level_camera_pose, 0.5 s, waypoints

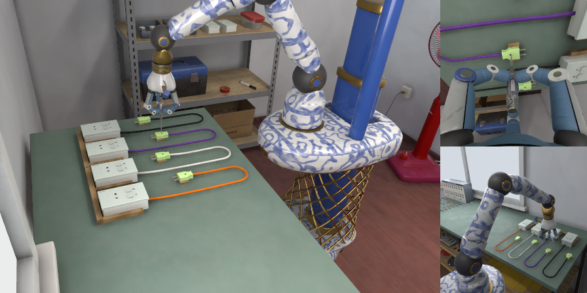R -167 590 1107, -7 100 4, -97 -8 23, 8, tips 0 -13 132, 9 5 131, -11 5 131. Base. Camera 686, 3 54 84, 100 -5 0
R458647527493600504403492523008t500500500i500500500m500500500 B500500500

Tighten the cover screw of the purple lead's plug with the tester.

R457645526492600501401492485000t499516490i488491490m520484478
